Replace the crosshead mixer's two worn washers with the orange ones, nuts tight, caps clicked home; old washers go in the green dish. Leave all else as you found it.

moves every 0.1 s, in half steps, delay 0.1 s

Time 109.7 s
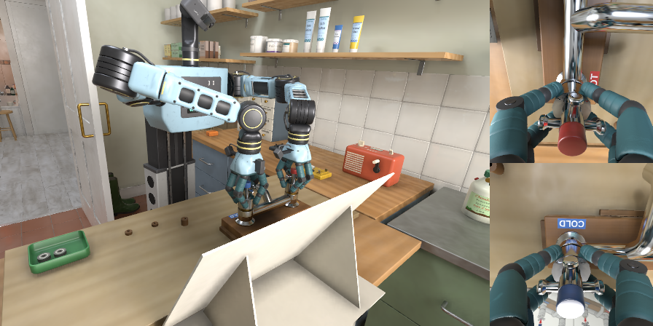C520 R505581409500600500577500564019t519482630i519518630m481518630r481482630e430505407 L540581436500600500436500577020t519518630i519482630m481483630r481518630e541517513

R499498502t499507498i502490496m502488495r502511496 L499500502t499492498i502512496m502512496r502488496
R499498502500498500500t500499500i500501500m500501500r500499500 L499502502500496500500t500501500i500499500m500499500r500501500
R499498502500468500500t500498500i500502500m500502500r500498500 L498502501500466500500t500502500i500498500m500498500r500502500
R499498502500420500500t500496500i500504500m500504500r500496500 L498504501500420500500t500504500i500496500m500496500r500504500
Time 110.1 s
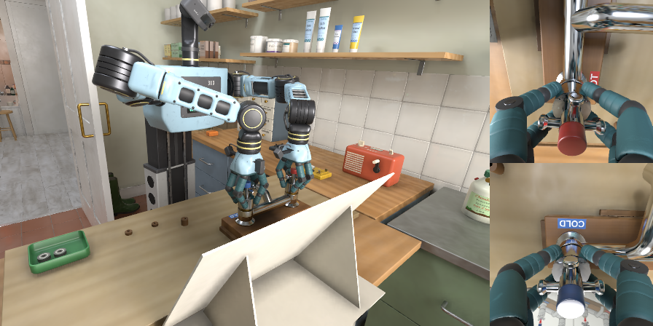C520 R504581409500600500576500565022t519481631i519519630m481519630r481480630e430505407 L540581436500600500436500576023t519520630i519480631m481481631r481519630e541517513

R498498501500380500500 L499502502500378500500
R498498501500358500500 L499502502500358500500
R498498501500352500500t500499500 L499498502500352500500
R499500502500352500500r500501500e504510499 L499498502499352498500t500499500
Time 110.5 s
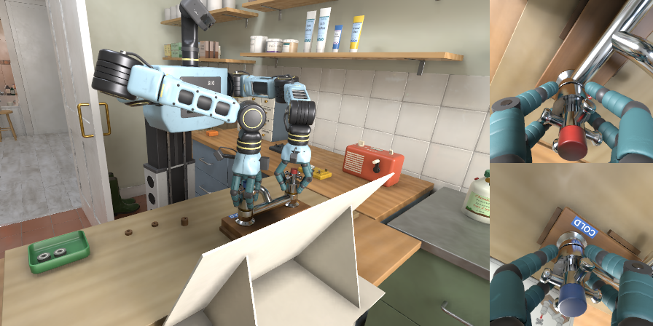C520 R504581409500600501520499598029t519478631i519523630m481523630r481477630e430506407 L540582436500600500402500520030t519523630i519477631m481478631r481523631e540517512

R501500502500352500500i500499500 L499498504499352498500
R501498502500352500500 L499498504499352498500
R499498502500352500500 L499498504500352500500
R499498502499352498500 L501498504500350500500
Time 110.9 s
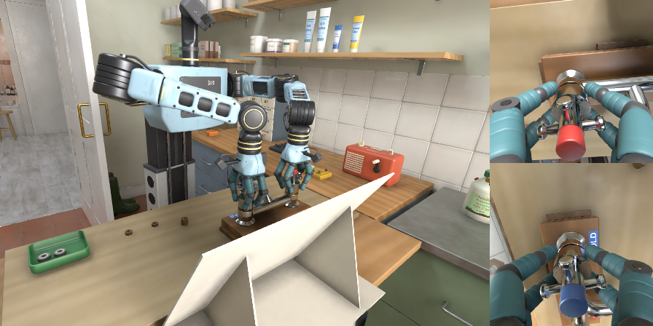C520 R505581409499600501438499578029t519477631i519523630m481523630r481478630e430508407 L540582436500600500422500438029t519522630i519477631m481477631r481523630e540516513

R499498502499352498500e502506499 L499500502500350500500
R499500502499352498500m500499500 L499500504500352500500t500501500
R499498504500350500500 L499498504500352500500
R499498504500350500500 L499498504500352500500e494488495
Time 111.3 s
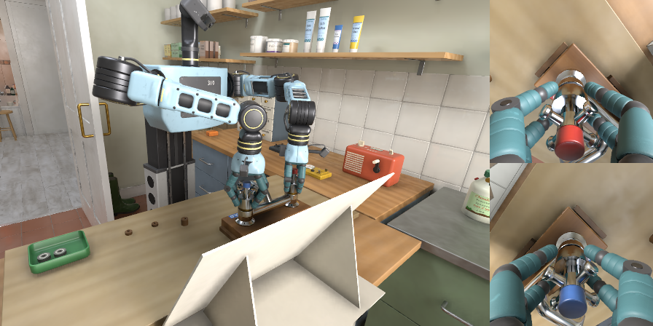C520 R505581409500600501400500503029t519477631i519522630m481523630r481478630e430509406 L540582436500600500497500400029t519522630i519477631m481477631r481523630e540515512

R501498502500352500500 L499498502500352500500
R501498502499352498500 L499498502500352500500
R501498502499352498500e500504500 L499498504500352500500
R499500502499352498500 L499498504500352500500i500499500m500499500
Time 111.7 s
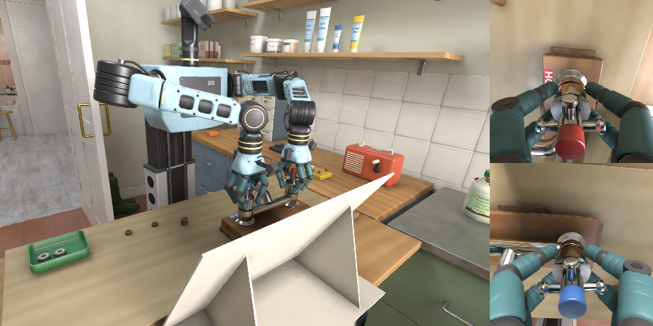C520 R505581409499600500433500425029t519477631i519522630m481523630r481478630e430511406 L540582436500600500574500433030t519523630i519477631m481477631r481523630e540513512

R499500502500352500500 L499498504500352500500
R499500502500352500500 L499498504500352500500
R499498502500352500500e500502500 L499498502500350500500t500501500i500499500m500499500r500501500
R499498502500352500500 L499498502500350500500
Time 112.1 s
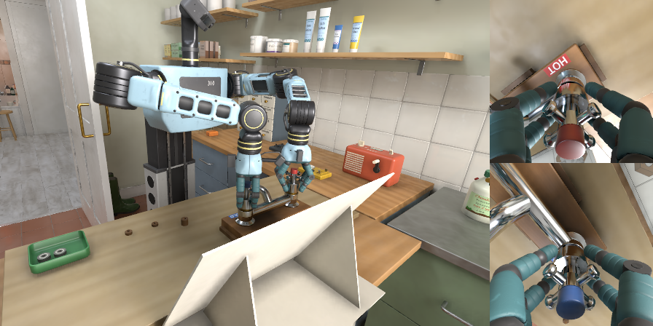C520 R505581409500600500514500401029t519477631i519522630m481522630r481477630e429512406 L540582437500600500599500514031t519523630i519476631m481476631r481523630e540512512

R499498502500352500500 L499500502500352500500i500499500m500499500r500502500
R499498504500352500500 L499500504500352500500t500501500
R501498504500382500500 L499498504500382500500
R499500502500428500500t500499500i500501500m500501500 L499498504500428500500
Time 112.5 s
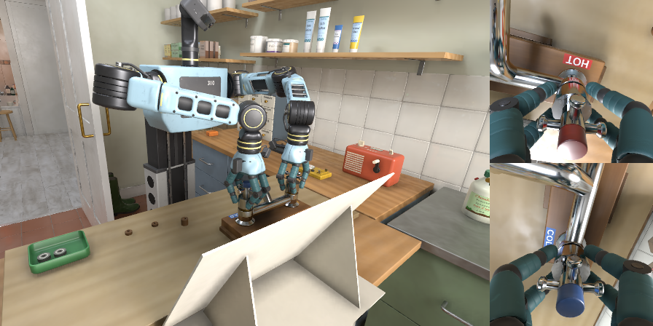C520 R505581409500600500584500446029t519477631i519522630m481522630r481478630e429513406 L540582436500600500553500584033t519524630i519475631m481476631r481525631e539510512

R499498502
R499498502
hold
hold
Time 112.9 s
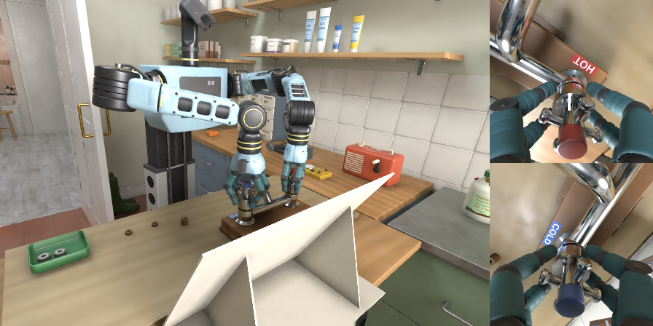C520 R504581409500600500594500465031t519476631i519523630m481523630r481478630e429513406 L540582436500600500534500594033t519525630i519475631m481475631r481525631e538510512

Rt500502500i500500501m500499501r500500501 L499498504500502500500t500499500i500502500m500502500r500499500
R499498504500502500500t500504500i500497501m500497501r500503501 L499498504500504500500t500496500i500504500m500504500r500496500
R499498504500504500500m500496501 L499498502500506500500i500504500
R499498502500514500500t500501500i500499500m500499500r500501500 L501498502498514501500t500496500i500504500m500504500r500496500
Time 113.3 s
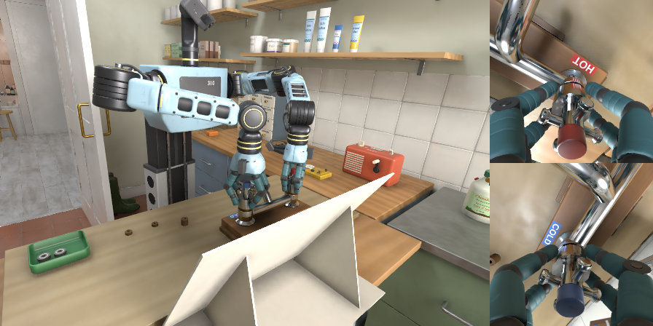C520 R505581409500600500594500465027t519478631i519522631m481522631r481479631e429513406 L540582437500600500536499593029t519522630i519478631m481478631r481523631e538510512

R501500502500554500500t500505498i500490497m500490497r500510497 L499500502498552501500t500497500i500503500r500496500
R501500502500598500500t500512495i500480492m500480491r500519492e507494502 L499500504500598500500t500495499i500509498m500509498r500491498
R501500502498632501500t500513495i500480492m500480491r500520492 L499500504500632500500t500488496i500520492m500519493r500481493
R501498502498646501500t500513496i500480492m500480492r500520492 L501500504500646500500t500484493i500526488m500526488r500475489
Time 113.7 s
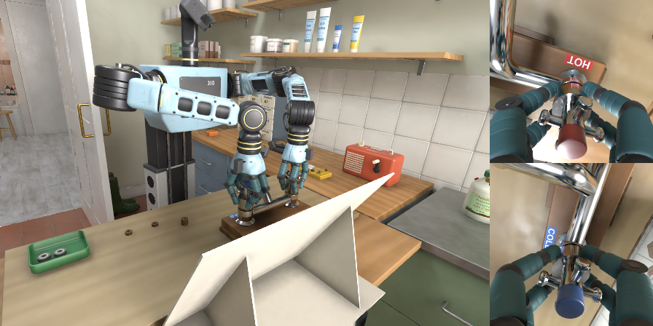C520 R505581409500600500576500435022t519481630i519519630m481518630r481481630e429513406 L540582436500600500566500575023t519520631i519481631m481480631r481520631e539510512

R501498502498650501500t499513496i500480492m500481492r500521491 L501498504500648500500t500487494i500522490m500522490r500478490
R501498502500650500500e507494502 L501498504500648500500t499489496i500519492m500519492r500481492
R501498502499648498500i500481492 L501498504500648500500t499491497i500518493m500518493r500482493
R501498502498648499500t499512496m500482493r500520492 L501498504500650500500
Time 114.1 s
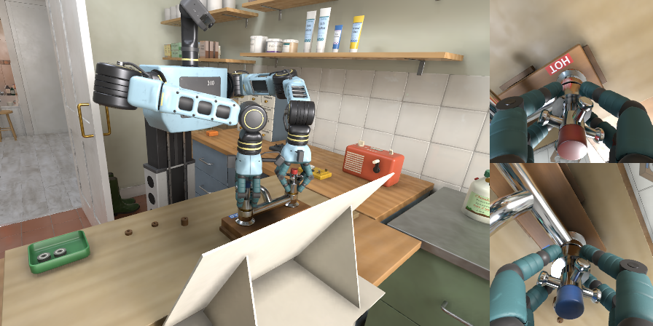C520 R504581409499600500499500400021t519481630i519518630m481517630r481481630e429512406 L540582437500600500600500499019t519518629i519482630m481482630r481519630e540512512

R501498502498650501500 L501498504500650500500m500517493
R501498502500650500500t500511496i500483493m500483493r500519492 L501498502500650500500t499491497i500517493r500483493
R501498502500650500500e505490503 L501498502500648500500
R501498502500648500500 L501498502498648501500
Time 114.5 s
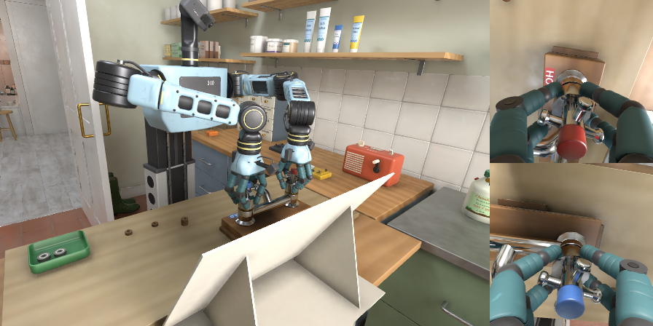C520 R504581409500600500423500437021t519481630i519518630m481518630r481481630e429511406 L540582437500600500563501423020t519518629i519482630m481482630r481519630e540514512

R501498502498648501500 L501498502498648501500
R500498500500650500500 L501498502498650501500
R500498500500650500500 L501498502499650498500
R500498500500650500500e505490503 L499498502499650498500e498500499
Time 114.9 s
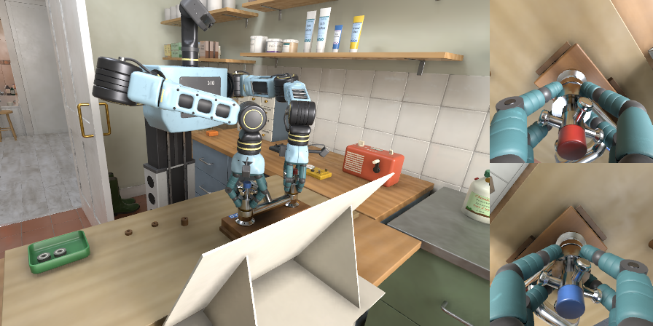C520 R504581409500600500402500518021t519482629i519518630m481518630r481482630e430510406 L540582437500600500482500402020t519518629i519482630m481482630r481519630e540516513

R500498500500648500500 L499498502500650500500
R500498500500648500500 L499498502500648500500
R500498500500650500500 L499498502501648502500
R498498501500650500500i500481492m500482492 L499498502498648501500
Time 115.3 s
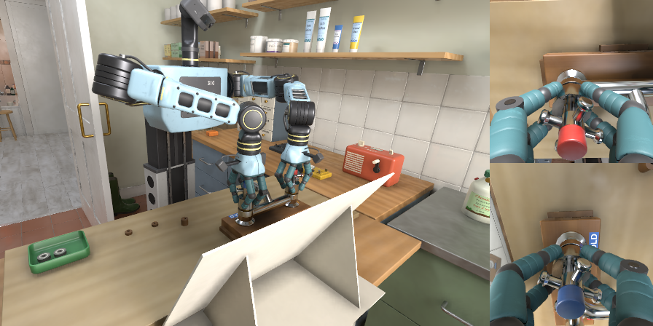C520 R505582409500600500450500587021t519482629i519519630m481518630r481482630e430508406 L540582436500600500413500451020t519518630i519482630m481482630r481519630e540516512

R498498501500650500500e507488504 L499498502498650501500
R499498502500650500500 L499498502498650501500
R499496502500650500500 L499498502500650500500
R499498502500640500500 L499498502500640500500
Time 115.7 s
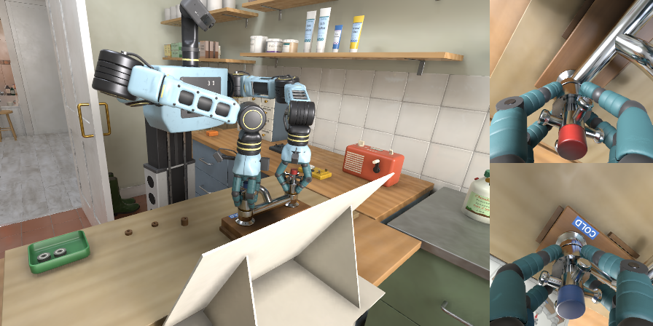C520 R505582409501600500535500594021t519482629i519519630m481518630r481482630e430507407 L540582436500600500406500535020t519518630i519482630m481482630r481519630e541517513

R499498502500600500500 L499498504500600500500
R499496502500554500500 L499498504500554500500
hold
Rt499506499i500488496m500488496r500512496 Lt499496499i501511496m501511496r501489496
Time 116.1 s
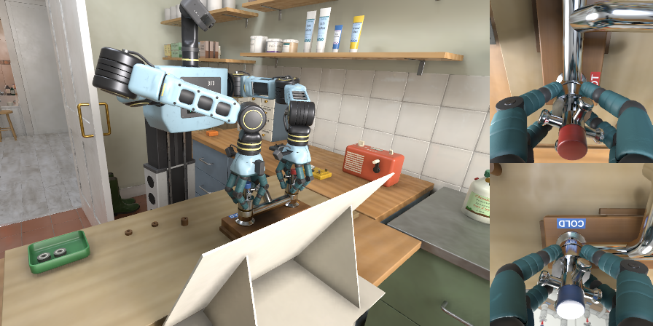C520 R505582409500600500579500561021t519482629i519519630m481518630r481482630e430505407 L540582436500600500439500579020t519518630i519482630m481482630r481519630e541518513

Lm501511496r501489496
Rt499507498 Lt499494498i501513495m501513495r501486495
R499498502t499505498i500491497m500492497r500509497 Lt500495499i500510497m500510497r500489497
R499498502500498500500t500501499i500497499m500497499r500503499 L499498504500498500500t500498499i500503499m500503499r500497499
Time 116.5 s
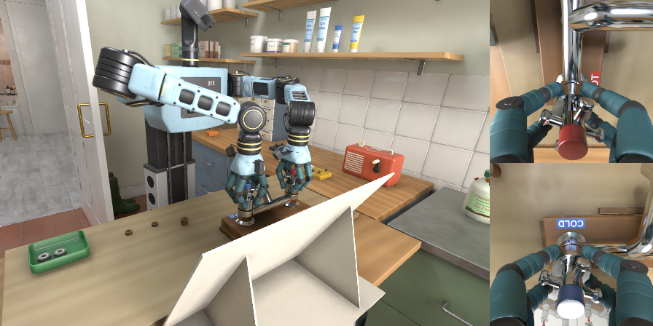C520 R505582409500600500579500561022t519481630i519519630m481518630r481482630e430505407 L540582436500600500439500579021t519519630i519482630m481482630r481520630e541518513

R499498502500486500500t500499500i500501500m500501500r500499500 L499498504500486500500t500501500i500499500m500499500r500501500
R499498502500444500500t500497500i500503500m500503500r500497500 L499498504500444500500t500503500i500497500m500497500r500503500
R499498502500398500500t500497500r500497500e502504499 L499498504500398500500t500503500i500497500r500503500
R499498502500366500500 L499498502500366500500
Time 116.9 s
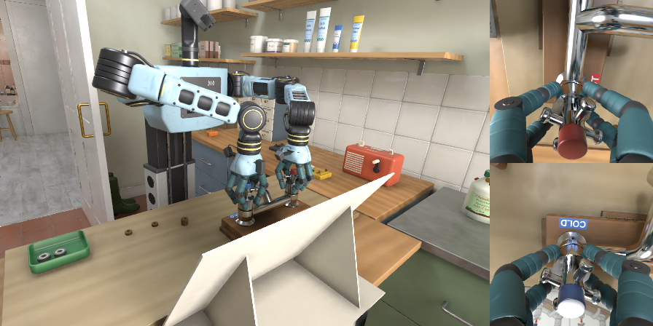C520 R505581409500600500568500573027t519479630i519522631m481521631r481479630e430506407 L540582436500600500427500568026t519521630i519480631m481479631r481522630e541518513

R499498502500354500500 L499498502500354500500m500499500
R499498502500352500500 L499500502500352500500
R499500502500352500500 L499500504499352498500i500499500m500499500
R501498502500352500500 L499498504499352498500m500499500e497492497
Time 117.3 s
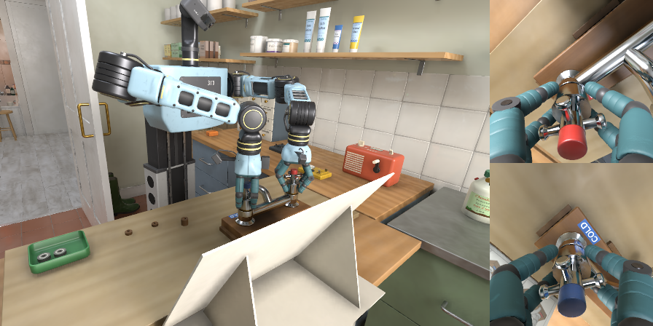C520 R504581409500600501491499600029t519478630i519523630m481522630r481478630e430507407 L540582436500600500400500490028t519523630i519478631m481478631r481523630e541517513

R499498502499352498500 L499498504499352498500i500499500m500499500
R499498502499352498500e506504500 L499498502500352500500t500501500i500498500m500499500
R499498502499350498500 L499500502500352500500t499502500m500499500r500501500
R499500502498350501500 L499498502500352500500t499502501m500499500
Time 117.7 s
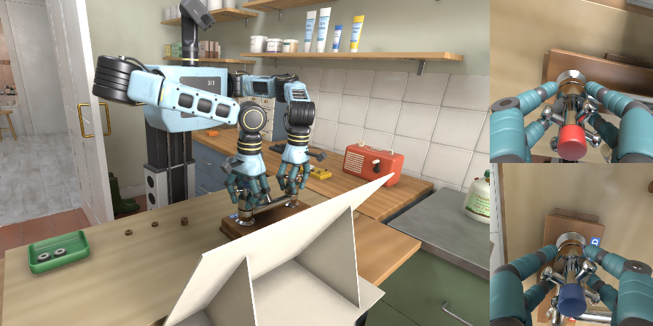C520 R504581409500600501418499557029t519477630i519523630m481522631r481478630e430509406 L540582436500600500443500418030t519523630i519477631m481477631r481523630e540516513

R501500502498352501500 L499498504500352500500m500499500
R501500502500352500500 L499498504500352500500r500501501
R501498502500352500500 L501498504500352500500i500499500
R499498504500352500500e500504500 L499498502500352500500
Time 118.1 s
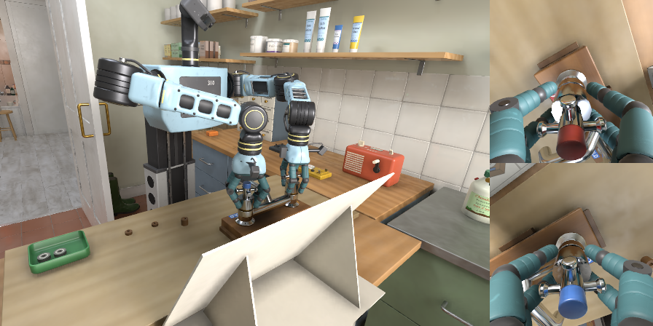C520 R505581409499600500403499474029t519477630i519523630m481522631r481477630e430510406 L540582437500600500526500403033t518525631i519476631m481476631r481525631e540515513

R499498504499352498500m500499499 L499498502500350500500e492486494
R499498504500352500500 L499500502500350500500
R499498502500352500500m500499500 L499498504500352500500
R499498502500352500500 L499498504500352500500
